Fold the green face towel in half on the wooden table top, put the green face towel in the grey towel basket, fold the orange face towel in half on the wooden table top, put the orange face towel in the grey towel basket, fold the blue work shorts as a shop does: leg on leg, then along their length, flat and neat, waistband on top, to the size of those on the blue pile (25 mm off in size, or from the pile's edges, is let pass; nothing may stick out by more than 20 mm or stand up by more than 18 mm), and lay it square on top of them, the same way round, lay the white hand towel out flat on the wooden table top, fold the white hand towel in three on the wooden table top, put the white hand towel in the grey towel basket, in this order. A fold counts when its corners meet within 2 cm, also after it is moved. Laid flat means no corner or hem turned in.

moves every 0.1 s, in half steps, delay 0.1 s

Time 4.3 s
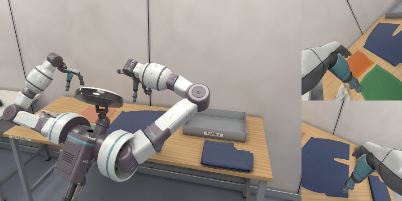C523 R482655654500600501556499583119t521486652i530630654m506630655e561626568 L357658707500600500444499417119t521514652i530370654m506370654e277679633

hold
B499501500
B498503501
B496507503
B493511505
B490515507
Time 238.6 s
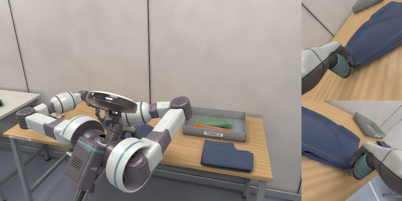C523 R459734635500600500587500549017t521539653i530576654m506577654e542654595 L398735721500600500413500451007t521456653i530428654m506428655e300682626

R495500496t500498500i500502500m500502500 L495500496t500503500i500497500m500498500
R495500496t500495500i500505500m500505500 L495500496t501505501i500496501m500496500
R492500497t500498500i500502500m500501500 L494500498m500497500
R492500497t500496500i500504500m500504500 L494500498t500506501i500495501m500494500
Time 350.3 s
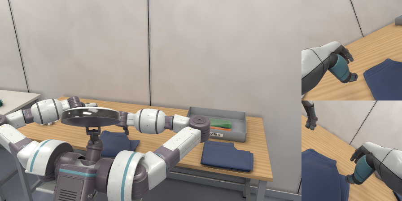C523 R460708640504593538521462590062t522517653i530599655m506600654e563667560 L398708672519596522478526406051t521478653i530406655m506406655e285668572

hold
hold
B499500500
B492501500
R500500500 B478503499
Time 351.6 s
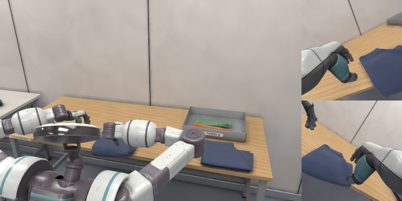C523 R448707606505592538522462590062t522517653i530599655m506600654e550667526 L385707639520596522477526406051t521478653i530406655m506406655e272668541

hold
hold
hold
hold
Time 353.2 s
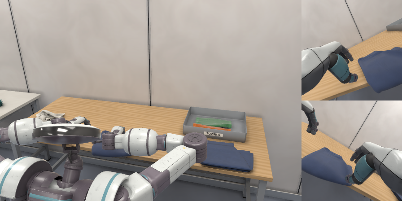C523 R448709601505585553519447583062t522517653i530599655m506600654e552671522 L390710627522588542480546413057t521481653i530403655m505403655e267671534

R503526480522496497500 L518530451529496494500t500501500i500499500m500499500
R501528481522496497500 L519532454529496494500t501504500i500496500m500496500
R503530482521498498500 L518536459528498496500t501501500i500499500m500499500e502516507
R503532482524498498500e504536495 L516538462530498497500t500504500i500496500m500496500e509514514
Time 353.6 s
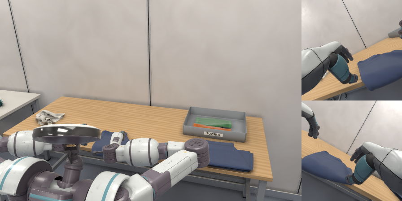C523 R448714597505575566516434574062t522517653i530599655m506600654e554677520 L394715617524576560484564425063t521483653i530400655m505400655e265677532

R505536484525498496500e500538497 L513542465531498495500t500501500i500499500m500499500e514514518
R503544485528500496500e498546499 L512554467529500494500t500504500i500496500m500496500e520516530
R505552486529500494500e494556501 L512562469529500494500t500501500i500499500m500499500e531514540
R504558488530500492500e490558503 L512568477529500494500t500504500i500497500m500497500e541514552
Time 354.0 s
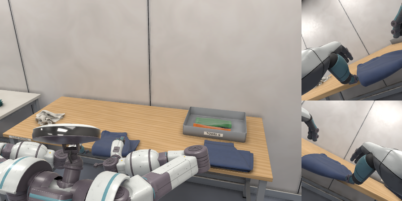C523 R449721594506561579513421560062t522517653i530599655m506600654e555686519 L397724610526561575487579440068t521486653i530397655m505397655e268680536

R504560491529500494500e488556503 L510570483528500496500i500498500e551514559
R502554497526500494500 L506566492525500496500e554512559
R500548503521500495500e490560497 L504556498521498495500e554510555
R499536504515500496500e495560489 L502544504515498496500e546510546
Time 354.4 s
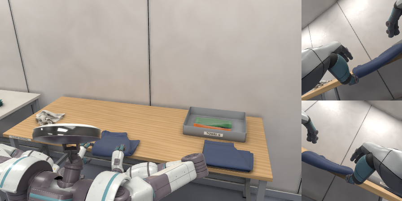C523 R450732593508544590509410543062t522517653i530599655m506600654e552697519 L398736607529544585491590457073t521489653i530395655m505395655e277683547

R502526504512500497500e498550486 L502532504511498498500e535508533
R503512502 L500516503
hold
L499500502500500500500
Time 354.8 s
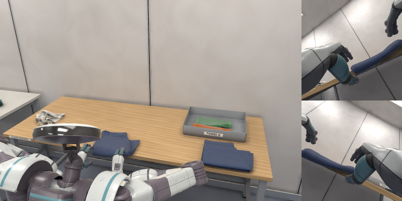C523 R450737594509537592507407537062t522517653i530599655m506600654e552706517 L399741608529537588493593463073t521489653i530395655m505395655e284685554

hold
hold
R501500508 L504500508e509492509
R504500515 L505500516e515482516
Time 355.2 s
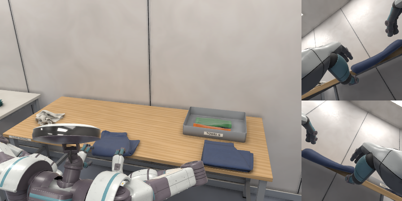C523 R450737594509537592507407537062t522517653i530599655m506600654e552706517 L399741608529537588493593463073t521489653i530395655m505395655e284685554

R507500528 L509500529e525476523
R510500534 L510502534e525484520
R510498537 L512500538e520490517
R510498537 L510500537
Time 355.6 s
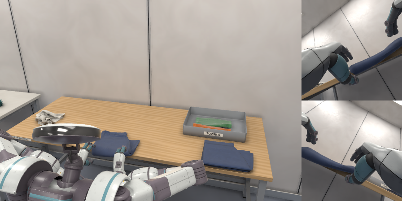C523 R451737600509537592507407537062t522517653i530599655m506600654e552705518 L400741614529537588493593463073t521489653i530395655m505395655e288681558

R510496537 L512498538
R510498537e496490505 L510498537
R508500533e495488506 L510500534
R508500530e496492505 L509500529
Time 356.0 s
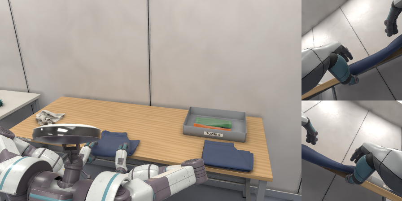C523 R453736608509537592507407537062t522517653i530599655m506600654e552704518 L402741622529537588493593463073t521489653i530395655m505395655e291680561

R506500522e498496503 L506500522
R504500515 L504500515
hold
R500500503 L500500503
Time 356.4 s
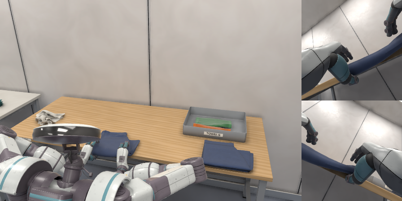C523 R454736612509537592507407537062t522517653i530599655m506600654e551702519 L404741626529537588493593463073t521489653i530395655m505395655e293679562

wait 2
R501498498t500501500i500499500m500499500 L500498500t500499500i500501500m500501500
R500496497t500502500i500498500 L500494497t500498500i500502500m500502500
R498492499t500503500i500499500m500500501 L500488497t500499500i499500500m501500500
R498488499t500507500i500497500m500499500 L500484497t500495500i500502500m500501500
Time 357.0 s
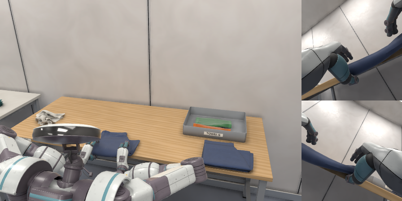C523 R454736612509537592507407537061t522518653i530598655m506599654e551702519 L404741626529537588493593463072t521489653i530396655m505396655e293679562

R500488500t500502500i500497500m500497500 L500482497t500499500m500502500
R501488498t500503500i500495500m500495500 L500482497t500495500i500505500m500506500
R501486498m500495500 L501482498t500495500i500505500
R500484500t500503500i500496500m500495500e500488503 L500482500t500494500i500506500m500506500
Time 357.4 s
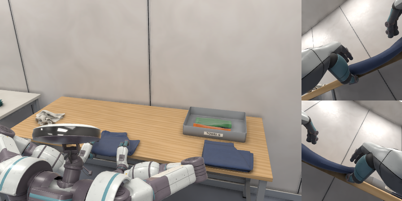C523 R454733612509537592507407537054t522522653i530595655m506597654e552702519 L404737626529537588493593463068t521486653i530398655m506398655e292678561

R500484503t500503500i500497500m500495500e500486503 L500482500t500492500i500505500m500505500
R499484502t500504500i500496500m500495500e502488501 L498482499t500490500i500505500m500506500
R502486501e500492500 L500486500t500497500i500505500m500506500
R502492504t500503500i500497500m500499500 L500490500t500497500i500505500m500506500
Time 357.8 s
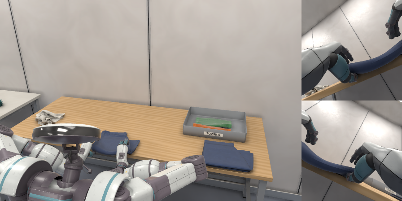C523 R454730612509537592507407537047t522524653i530591655m506591655e552699519 L404734626529537588493593463055t521480653i530404655m506405655e291676560

R503496510t499500500i500499500 Lt500501500i500501500m500501500
R503498512t499500500i500498500m500499500 L500498500t500495499i500503499m500501499
R504498515t499501500i500501500m500499500 L500498503t500499500i500502500m500501500
R504500515t500502500 Lt500497500i500503500
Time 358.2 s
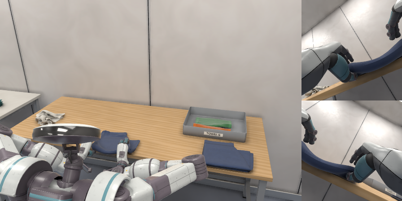C523 R455729614509537592507407537043t521526653i530588655m506589655e553698519 L404732625529537588493593463046t521476653i530409655m506410655e290675559

R502500514 Lt500496500i500503500m500502500
R500500510t500502500m500501500 Lt500499500i500501500m500501500
Lt500499500
R502500501
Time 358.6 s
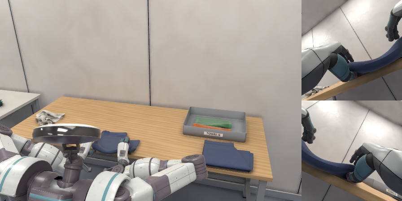C523 R455729616509537592507407537041t521527653i530589655m506588654e552698519 L404732626529537588493593463040t522472653i530412654m506412654e290675559

hold
hold
hold
Rt500502500i500497500m500497500 L500502500t500498500i500502500m500502500
R499502502t500504500m500499500e496496505 Lt500497500m500501500
